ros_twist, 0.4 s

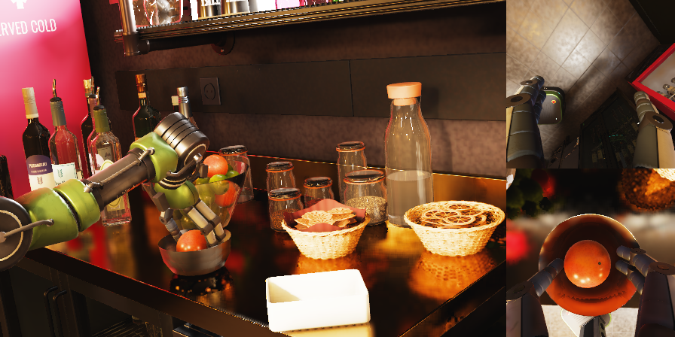R 564 -520 55, 28 -18 -94, -53 -85 0, 76, tips 0 -48 145, 12 46 147, -12 45 147. L 521 674 134, 7 7 -100, 100 -4 7, 126, tips 0 75 145, 12 -74 147, -12 -74 147. Camera -574 -816 440, 97 15 -21, 13 -99 -11

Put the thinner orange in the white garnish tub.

right_twist: {linear: {x: 0.084, y: 0.004, z: 0.185}, angular: {x: -0.01, y: -0.09, z: -0.07}}
right_gripper: {position: 0.079}
right_thumb: {thumb_x: 0.000, thumb_y: 0.000, thumb_z: 0.000}
right_index: {index_x: 0.000, index_y: 0.000, index_z: 0.000}
right_middle: {middle_x: 0.000, middle_y: -0.003, middle_z: -0.001}
left_twist: {linear: {x: 0.000, y: 0.000, z: 0.000}, angular: {x: 0.00, y: 0.00, z: 0.00}}
left_gripper: {position: 0.126}
left_thumb: {thumb_x: 0.000, thumb_y: 0.000, thumb_z: 0.000}
left_index: {index_x: 0.000, index_y: 0.000, index_z: 0.000}
left_middle: {middle_x: 0.000, middle_y: 0.000, middle_z: 0.000}
